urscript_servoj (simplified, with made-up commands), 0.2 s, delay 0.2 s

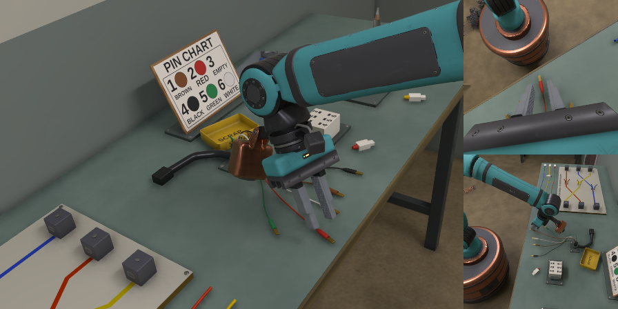R joints 9 6 109 6 92 12, 585 -59 41, -43 17 -89, 38 93 0, 26. Camera 317 500 589, 50 -66 -56, -83 -55 -10
servoj([0.1573, 0.1012, 1.8946, 0.1054, 1.6088, 0.2113])
rq_move(194)

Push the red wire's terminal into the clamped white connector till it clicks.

servoj([0.1573, 0.0999, 1.9352, 0.0967, 1.5311, 0.2079])
